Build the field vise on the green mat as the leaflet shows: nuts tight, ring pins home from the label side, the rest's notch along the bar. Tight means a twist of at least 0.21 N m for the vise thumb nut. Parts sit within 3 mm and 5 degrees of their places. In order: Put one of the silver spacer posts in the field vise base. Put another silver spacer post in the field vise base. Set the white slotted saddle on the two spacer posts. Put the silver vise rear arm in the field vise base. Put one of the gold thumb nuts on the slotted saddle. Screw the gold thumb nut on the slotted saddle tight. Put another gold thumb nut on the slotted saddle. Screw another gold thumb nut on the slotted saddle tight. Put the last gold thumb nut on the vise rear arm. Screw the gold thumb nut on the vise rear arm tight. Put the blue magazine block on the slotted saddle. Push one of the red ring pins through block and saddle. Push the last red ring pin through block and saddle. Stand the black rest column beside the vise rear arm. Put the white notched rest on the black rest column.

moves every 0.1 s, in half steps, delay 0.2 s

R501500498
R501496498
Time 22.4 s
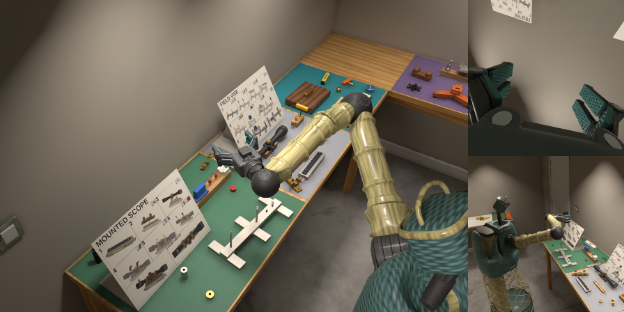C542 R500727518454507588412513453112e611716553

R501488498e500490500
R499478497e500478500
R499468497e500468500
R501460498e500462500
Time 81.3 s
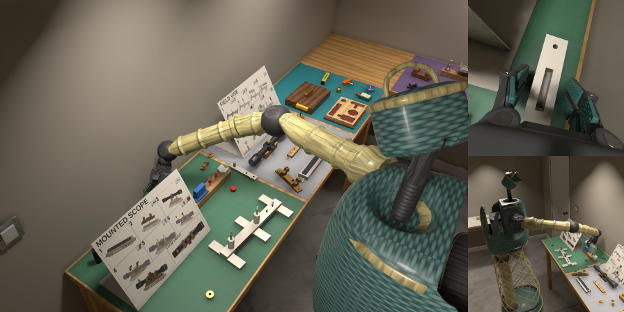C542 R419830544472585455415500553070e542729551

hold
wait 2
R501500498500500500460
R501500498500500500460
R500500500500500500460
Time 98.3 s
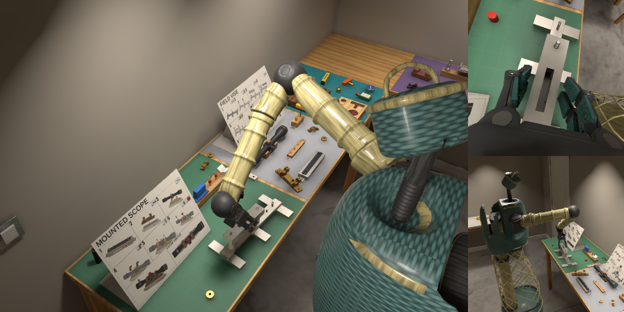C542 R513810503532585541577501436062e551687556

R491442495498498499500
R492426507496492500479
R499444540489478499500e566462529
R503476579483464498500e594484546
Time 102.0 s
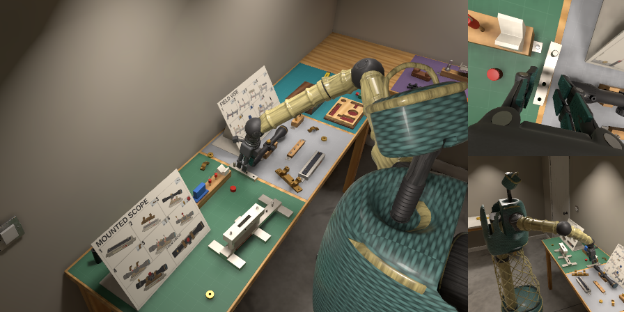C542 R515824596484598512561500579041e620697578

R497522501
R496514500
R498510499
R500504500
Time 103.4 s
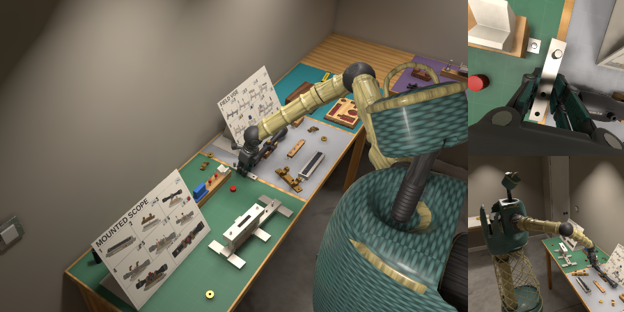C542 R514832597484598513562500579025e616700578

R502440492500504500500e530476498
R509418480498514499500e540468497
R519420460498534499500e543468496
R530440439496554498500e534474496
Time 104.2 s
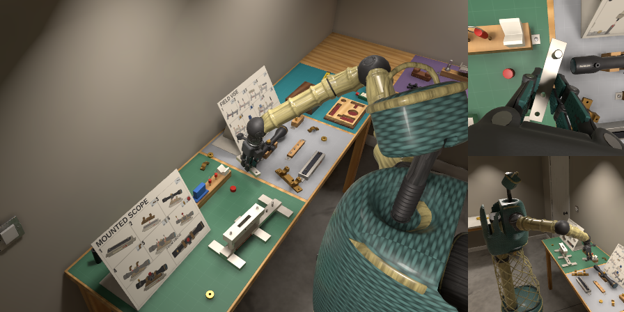C542 R521812583491598515589501545026e630692577

R543482416499574497500
R542480418501574498500
R544482417504574497500
R544482417504572497500
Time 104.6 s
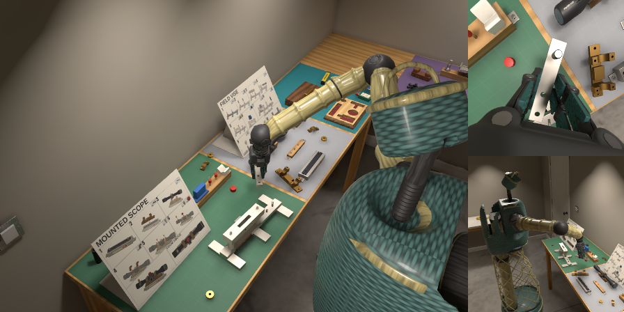C542 R529809568499599515600501499026e632691577

R538490425504566497500e497504501
R532502436504556497500
R521514457504538497500
R509522480503518499500
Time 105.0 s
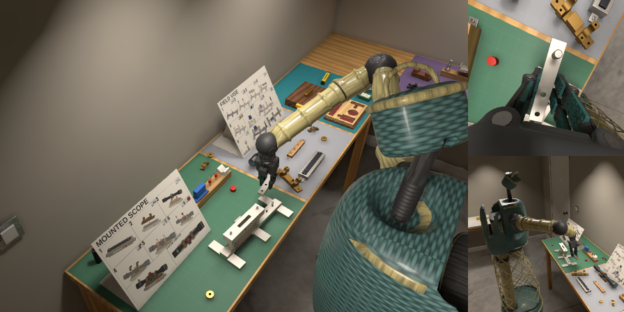C542 R539806549509598515584501445026e632691577

R503526495
R501524498
R501518498
R499510497
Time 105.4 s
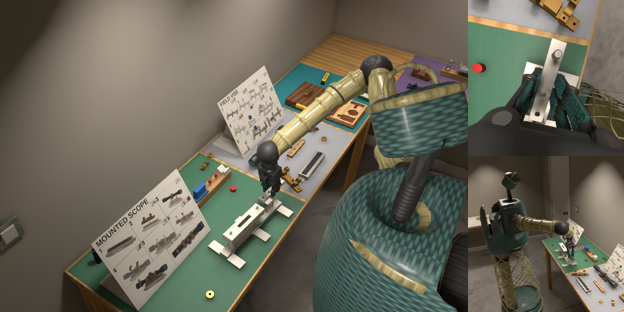C542 R541810545512598516576501435026e630692577

R498504499
hold
R501500498
hold
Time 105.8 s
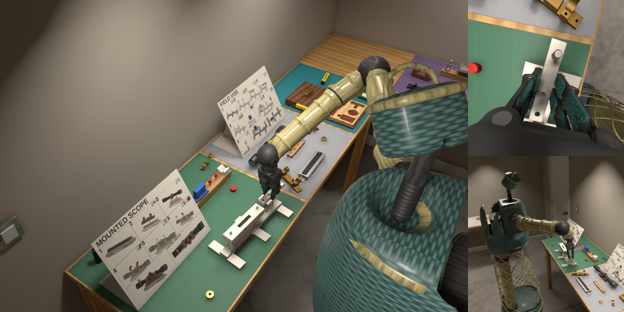C542 R541813545512598516576501435026e628693577

hold
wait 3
R498500499
hold
hold
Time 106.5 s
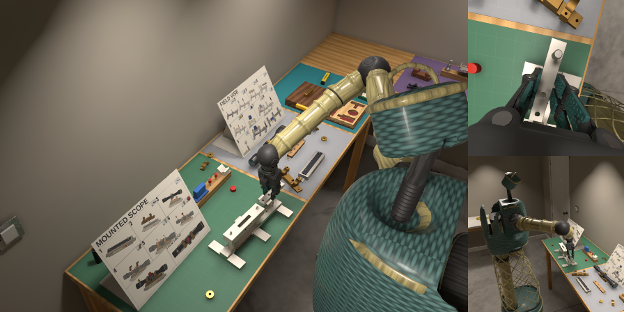C542 R541814545512598516576501435026e628693577

hold
R511496492498500499500
R519496485
R519500485
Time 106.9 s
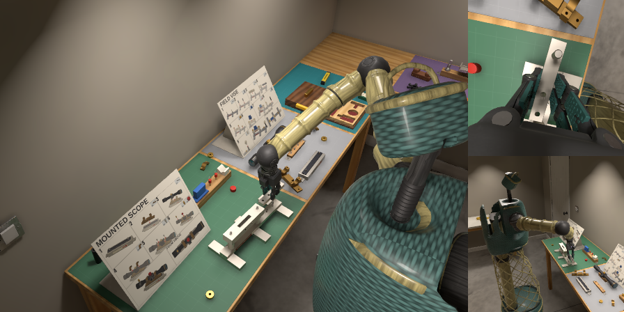C542 R541814545512598515576501435026e628693577

R516502488
R508504493
R502504496500498500500
hold
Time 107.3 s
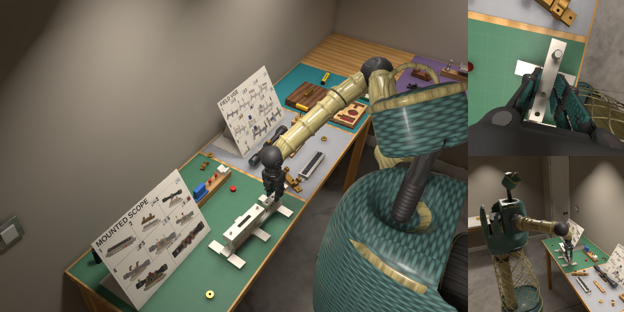C542 R545814543512598515576500435026e631694577

R501500498
hold
hold
hold
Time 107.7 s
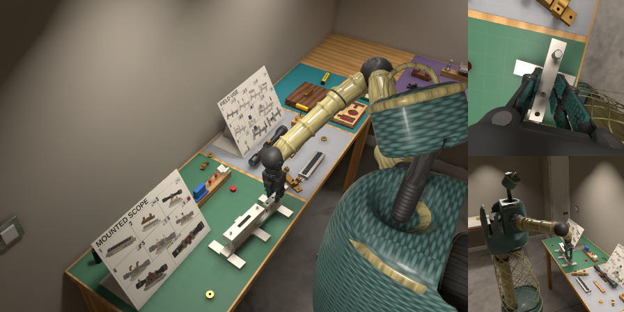C542 R546815543512598515577500436026e631694577

R499500497
R501502498
R501504498
R501506498
R498508499
R498508499
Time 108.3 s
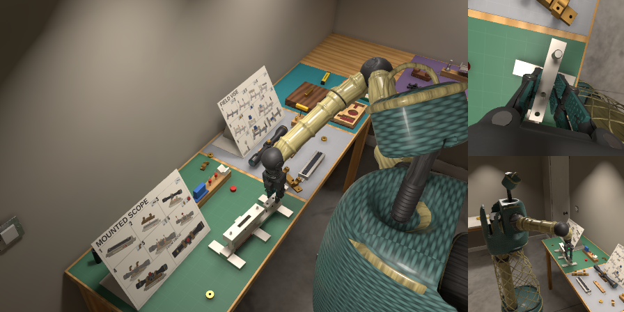C542 R546816543512598515577500436026e630695577

R498506499
R501506498
R501508498
R498508499
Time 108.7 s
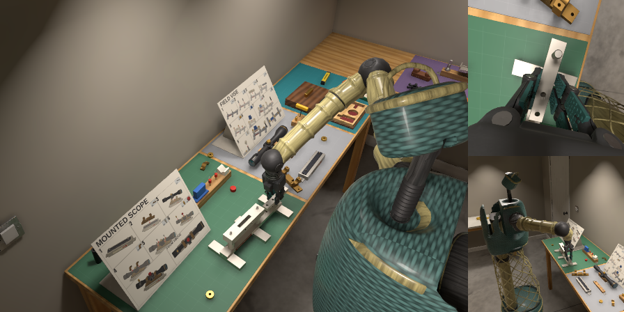C542 R545818543512598515577500436026e629695578

R498504499e504508502
R502502496
R504500497
R502498501
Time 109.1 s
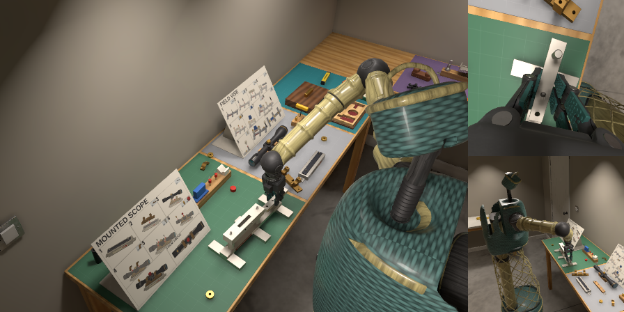C542 R545820543512598515577500436026e629696578

R500498500
R496500498
R497500496
R502498496
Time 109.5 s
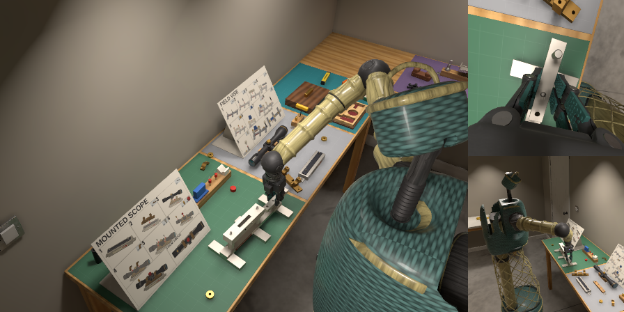C542 R546820543512598515577500436026e629697578

R503498499
hold
R498500499
R497500496
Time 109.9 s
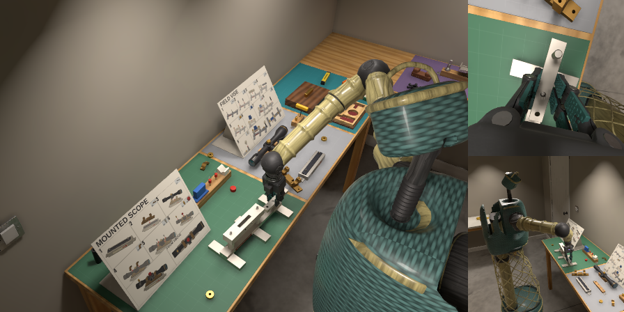C542 R546820543512598515577500436026e629697578

R497500496
R499504497
R501508498
R501508498
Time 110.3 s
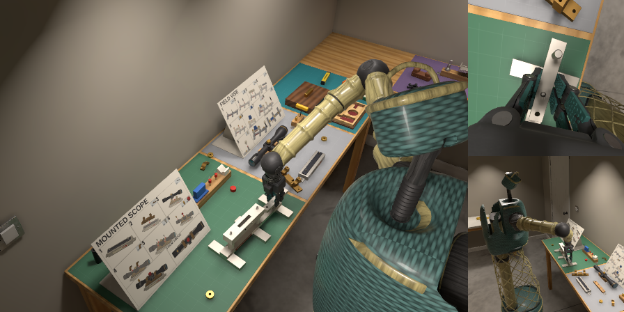C542 R546821542512598515577500436026e628697578

R499506497
R499508497
R500508500
R500508500
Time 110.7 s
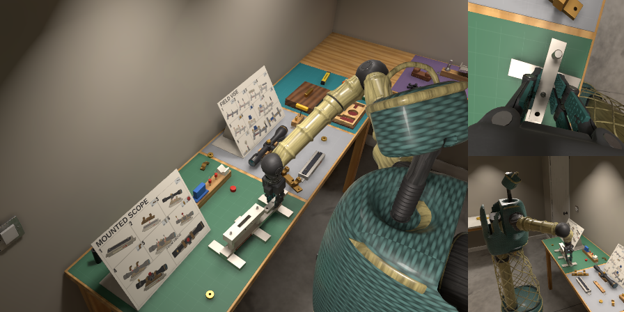C542 R546823542512598515577500436026e627697578

R500504500
hold
hold
R500498500
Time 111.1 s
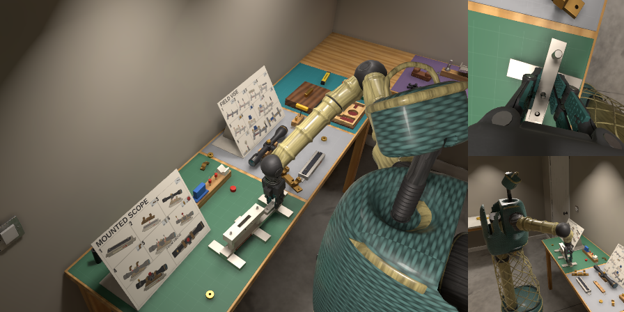C542 R546824543512598515577500436026e626698578

hold
hold
hold
R499500497500500500518
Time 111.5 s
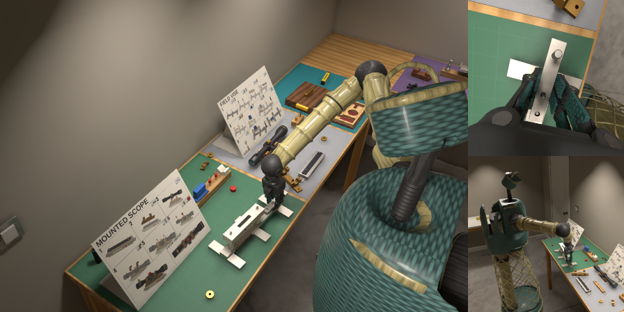C542 R546824543512598515577500436026e627698578

R499502497
hold
hold
hold
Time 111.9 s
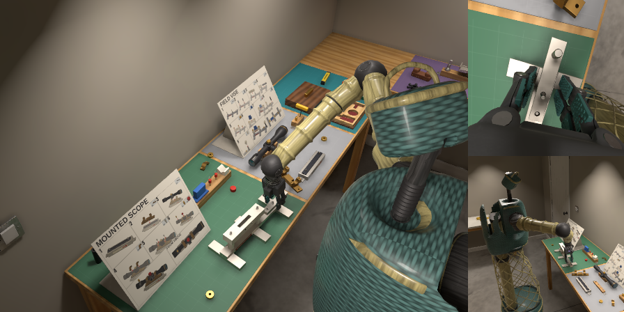C542 R546824542512598515577500436044e626698578

hold
R499488497
R497466496
R497440496
R497414494
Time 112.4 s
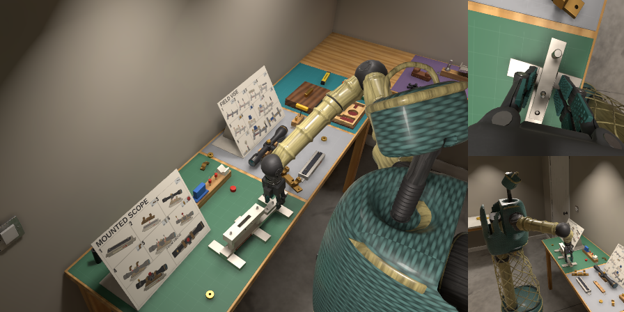C542 R546823542512598515577500436044e627698578

R495404484498498499503
R492414455496490498500e512474495
R490442426496482498500
R484476403494476499500
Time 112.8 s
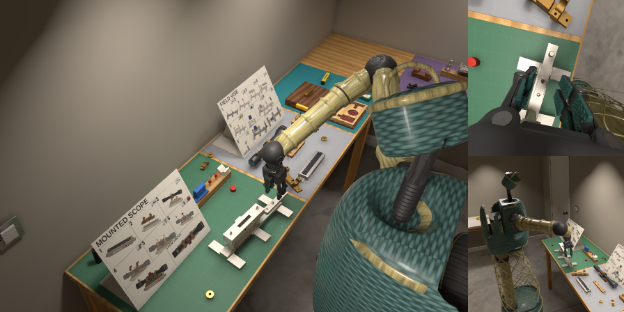C542 R545803538511598514579500438047e634690577

R478500393494472499500
R471508389494470499500e392490499
R466510391491470500500
R458510391491470500500
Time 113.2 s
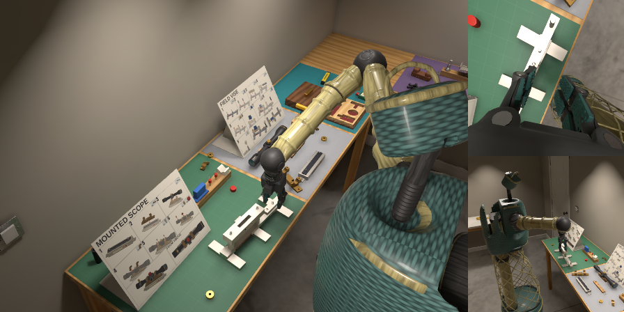C542 R541800519510599513588498453047e623687577

R453510393491470500500
R449512396493470501500e374504477
R447512396492470502500e377512470
R446512398492470502500e376512461
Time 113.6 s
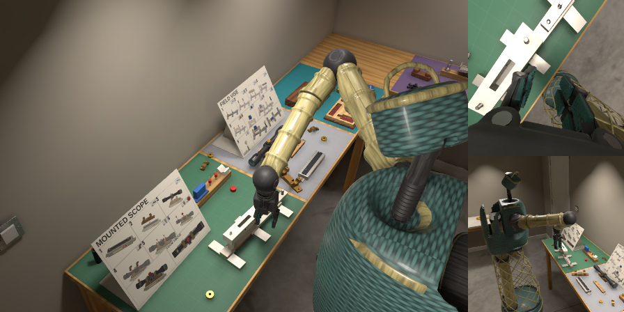C542 R532802496508599510596495473047e595685574

R439510402492472502500e382510457
R432510407492472502500e387514448
R426510410492472502500e396516449
R423510415494472503500e401514444
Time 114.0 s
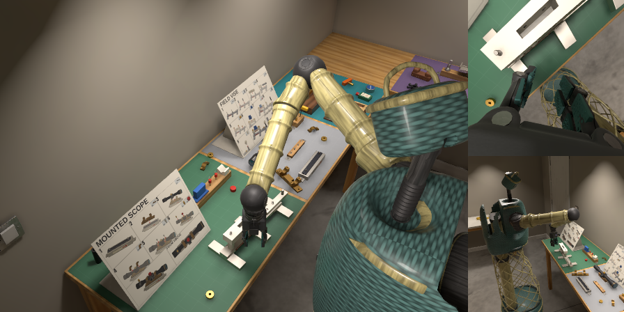C542 R520805475505600507600495495047e568687565

R418510420494472503500e407518441
R412510423494472503500e414518440
R412512428494474503500e424520443
R410510431495474504500e427518441
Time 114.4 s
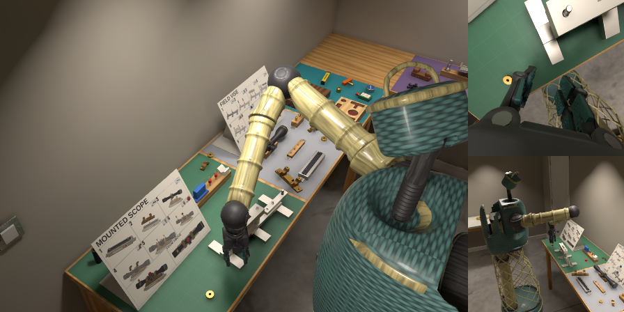C542 R503807458503600504599497516047e546689553

R419514439496478503500e436522445
R440522454496484503500
R462528473496490503500
R484530487
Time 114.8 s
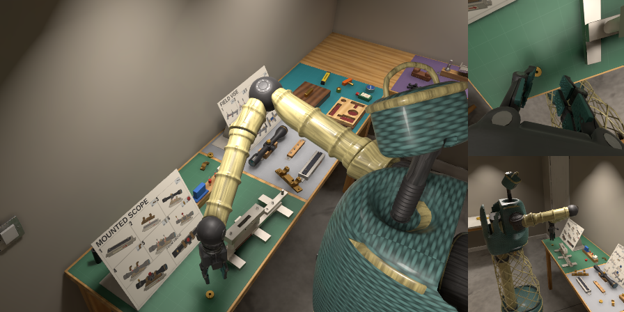C542 R485809444501600501594498533047e530693541

R495524497499498502500
R500518500
R500512500
R501506498
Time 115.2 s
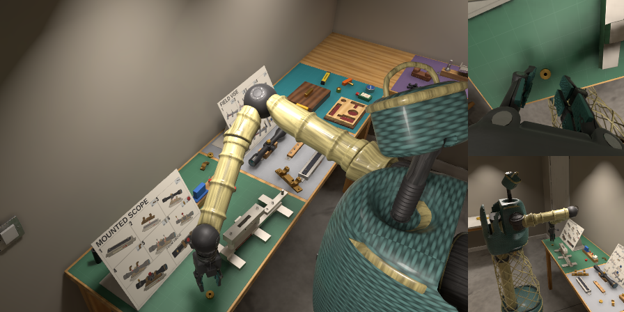C542 R482815442500600500593500536047e526698537

hold
hold
R500500500
hold
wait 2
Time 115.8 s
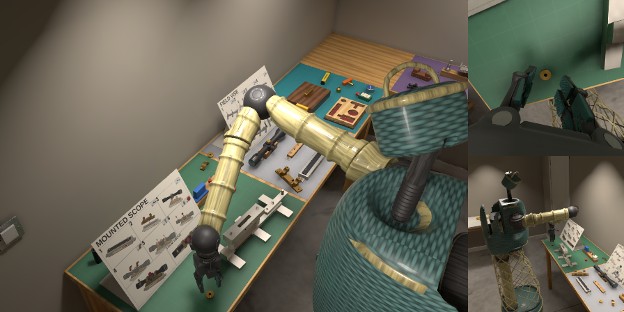C542 R482816442500600500593500536047e525699537

hold
R502518496
R503536495
R503550495
R500552496
R502546496e495538497
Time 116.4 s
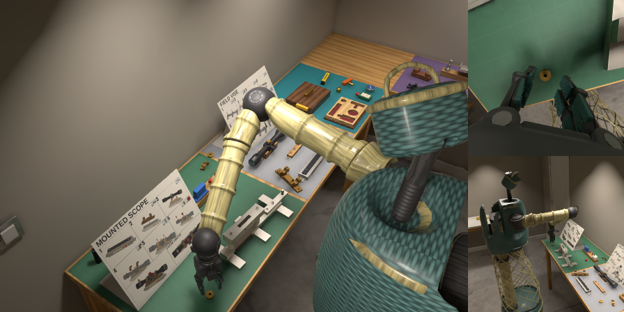C542 R482821441500600500593500536047e524703535

R502536496
R501526498
R500520500
R500512500
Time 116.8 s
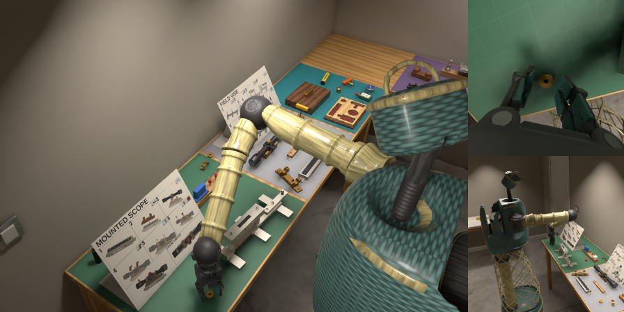C542 R483831440500600500593500536047e522710534

R501508498
R501504498
R500502500
hold
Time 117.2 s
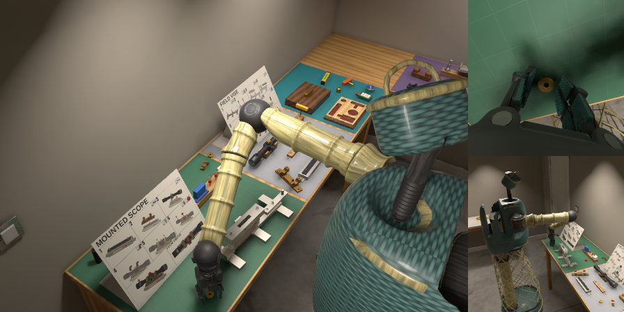C542 R482833440500600500593500536047e522711534

hold
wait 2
R500500500500500500460
R500500500500500500460
R501500498500500500460
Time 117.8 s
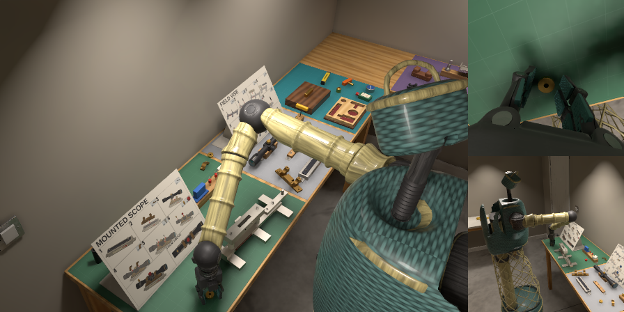C542 R482834440500600500593500536047e522711534

R501500498500500500475
R500496500
R499478502
R503456506
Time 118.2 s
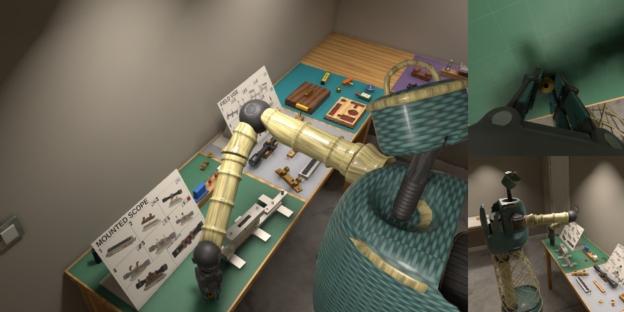C542 R483834440500600500593500536024e522711534

R513442530
R521434554
R526434571500502500500e565450560
R527436576
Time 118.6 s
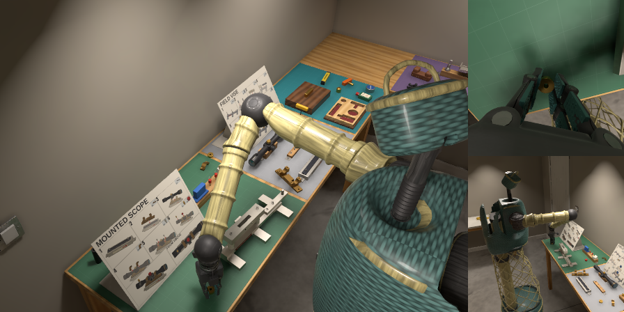C542 R484824445500600500593500536024e528701540

R528438579
R526436578
R528438579500502500500
R530440580
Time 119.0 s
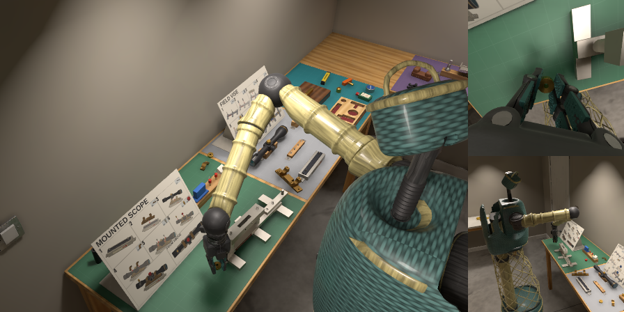C542 R489812459499600500594501535024e540693550

R530442580e593464547
R528444579501502498500e593470543
R524456570
R521476554
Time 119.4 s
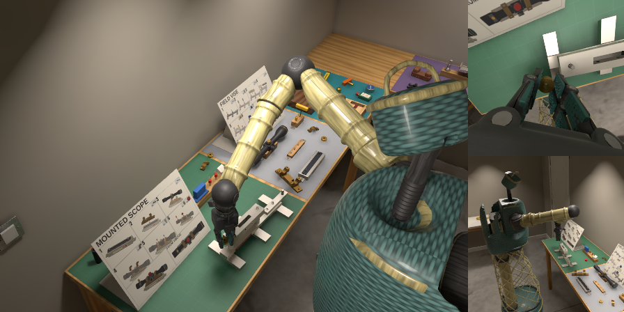C542 R496799476499600499594502535024e560683561

R511500531
R501520510
R497526501
R498522499
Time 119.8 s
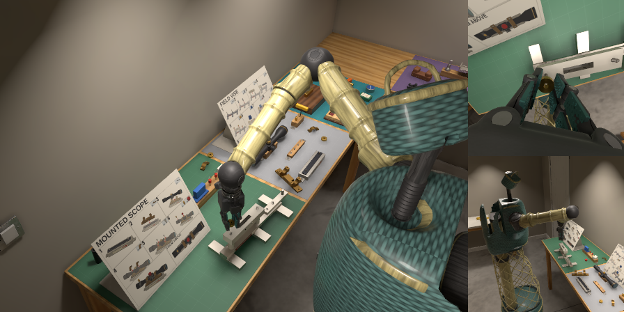C542 R500793488499600499594501534024e574680566

R501516498
R503510499
hold
hold
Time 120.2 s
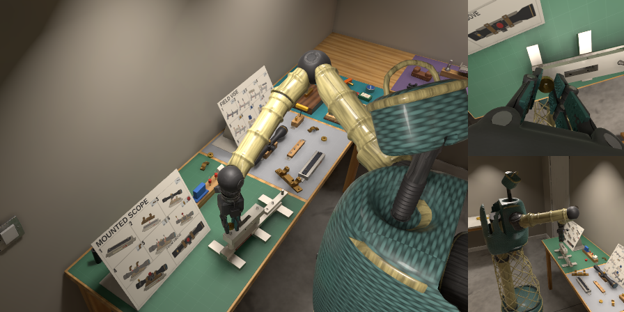C542 R500798488499600500594501534024e572683566

R498500499
hold
hold
R501500498
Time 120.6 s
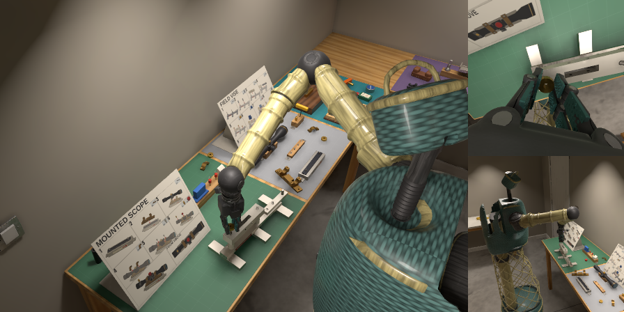C542 R500799488499600500594501534024e572683566

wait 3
R499502497
R500506496
R503508495
R503508495
R503508495
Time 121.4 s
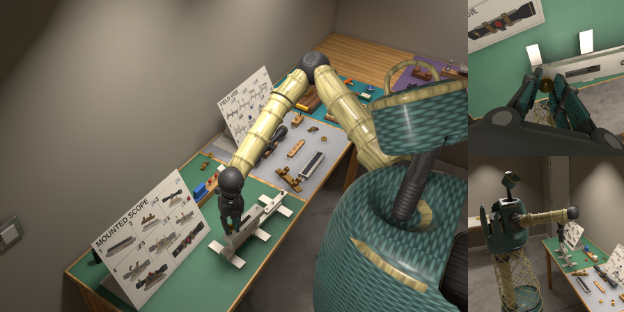C542 R500800488499600500594501534024e571684566

R500508496
R499508497
R500508500
R500508500
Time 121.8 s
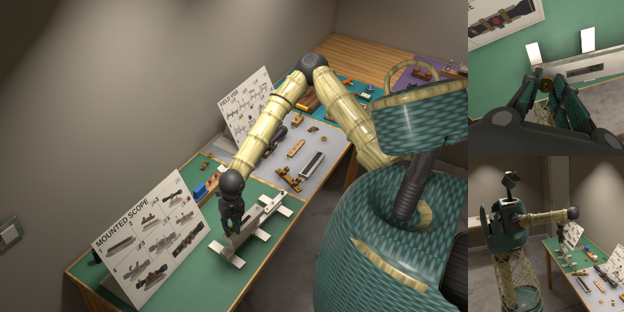C542 R500801487499600500594501534024e570684566

R500508500
R500508500
R500508500
R500500500
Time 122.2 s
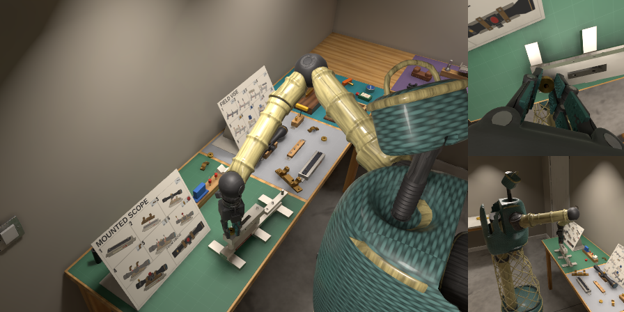C542 R500803487499600500594501534024e569685566

hold
hold
hold
hold
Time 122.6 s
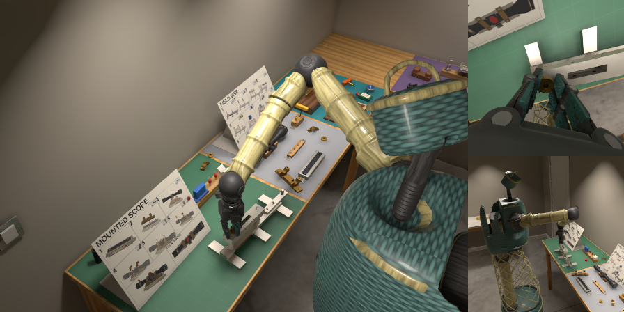C542 R500803487499600500594501534024e569685566

hold
R501500498500516500500
R501502498500536500500
R501502498500564500500
R501502498500590500500e504514505
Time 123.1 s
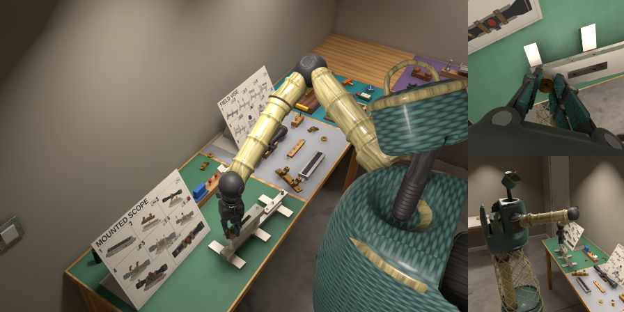C542 R500803487499600500597501526024e569686566

R500502500500602500500
R500502500500606500500
R500502500500606500500e506518506
R500502500500606500500
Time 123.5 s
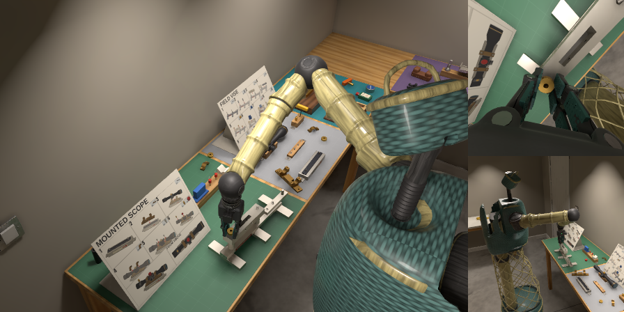C542 R500804487499600500592500462024e570688566

R500502500500606500500
R501502498500604500500e504516505
R501502498500604500500
R500502500500606500500
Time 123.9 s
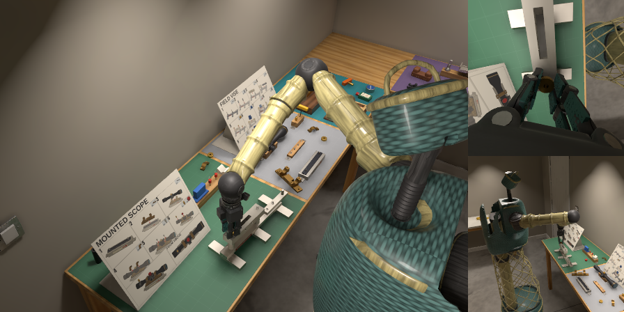C542 R500804487500600500538500407024e571690567

R500502500500606500500e508516506
R500502500500604500500
R500502500500604500500e505520503
R501502498502604501500
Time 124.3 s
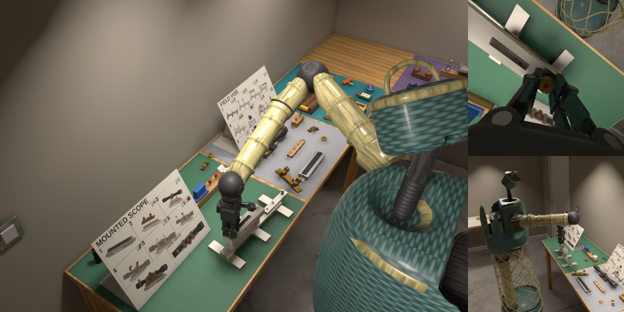C542 R500804487500600500461500408024e572693568

R500500500502604501500
R500500500500604500500e510518507
R500500500499606502500
R500500500499606502500
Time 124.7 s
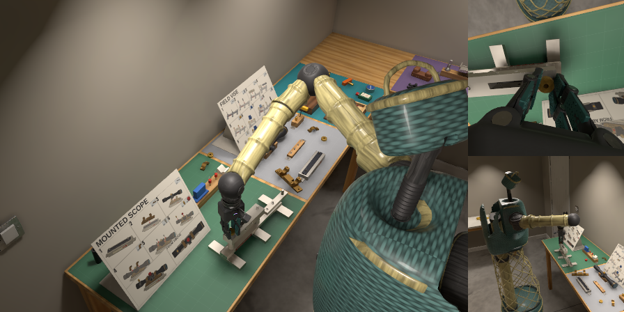C542 R500804487500600500404500471024e574698570

R500500500500594500500
R500500500500556500500
R500500500500520500500
hold
